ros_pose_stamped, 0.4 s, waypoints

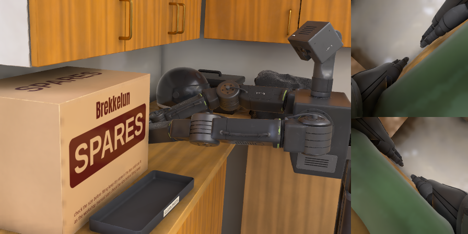R 792 -78 -20, 46 13 -88, 85 23 48, 24, tips 45 88 63, 23 120 81, 3 129 85, -15 121 82, -34 103 71. L 799 49 -18, 48 -3 -88, -88 5 -48, 24, tips 47 -87 63, 22 -120 81, 4 -126 89, -14 -121 82, -34 -103 71. Base. Camera 145 1403 515, 26 -93 -25, -96 -28 4
right_pose: {position: {x: 0.7921, y: -0.0784, z: -0.0197}, orientation: {x: 0.588, y: 0.770, z: 0.197, w: 0.148}}
right_gripper: {position: 0.0242}
right_thumb: {thumb_x: 0.0447, thumb_y: 0.0876, thumb_z: 0.0633}
right_index: {index_x: 0.0228, index_y: 0.1202, index_z: 0.0812}
right_middle: {middle_x: 0.0034, middle_y: 0.1285, middle_z: 0.0855}
right_ring: {ring_x: -0.0147, ring_y: 0.1214, ring_z: 0.0820}
right_little: {little_x: -0.0336, little_y: 0.1028, little_z: 0.0713}
left_pose: {position: {x: 0.7990, y: 0.0487, z: -0.0181}, orientation: {x: -0.666, y: 0.704, z: -0.179, w: 0.170}}
left_gripper: {position: 0.0236}
left_thumb: {thumb_x: 0.0468, thumb_y: -0.0869, thumb_z: 0.0631}
left_index: {index_x: 0.0224, index_y: -0.1202, index_z: 0.0811}
left_middle: {middle_x: 0.0036, middle_y: -0.1261, middle_z: 0.0892}
left_ring: {ring_x: -0.0144, ring_y: -0.1212, ring_z: 0.0816}
left_little: {little_x: -0.0335, little_y: -0.1034, little_z: 0.0715}
base: {forward: 0.0000, left: 0.0000, turn_left: 0.000}

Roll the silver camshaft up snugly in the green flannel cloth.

right_pose: {position: {x: 0.7797, y: -0.0716, z: 0.0203}, orientation: {x: 0.593, y: 0.769, z: 0.188, w: 0.146}}
right_gripper: {position: 0.0238}
right_thumb: {thumb_x: 0.0468, thumb_y: 0.0871, thumb_z: 0.0624}
right_index: {index_x: 0.0229, index_y: 0.1202, index_z: 0.0812}
right_middle: {middle_x: 0.0033, middle_y: 0.1285, middle_z: 0.0855}
right_ring: {ring_x: -0.0146, ring_y: 0.1215, ring_z: 0.0819}
left_pose: {position: {x: 0.7894, y: 0.0460, z: 0.0219}, orientation: {x: -0.666, y: 0.706, z: -0.173, w: 0.166}}
left_gripper: {position: 0.0239}
left_thumb: {thumb_x: 0.0463, thumb_y: -0.0876, thumb_z: 0.0627}
left_index: {index_x: 0.0222, index_y: -0.1200, index_z: 0.0814}
left_middle: {middle_x: 0.0036, middle_y: -0.1291, middle_z: 0.0852}
left_ring: {ring_x: -0.0148, ring_y: -0.1211, ring_z: 0.0821}
left_little: {little_x: -0.0336, little_y: -0.1027, little_z: 0.0721}
base: {forward: 0.0002, left: 0.0001, turn_left: 0.000}
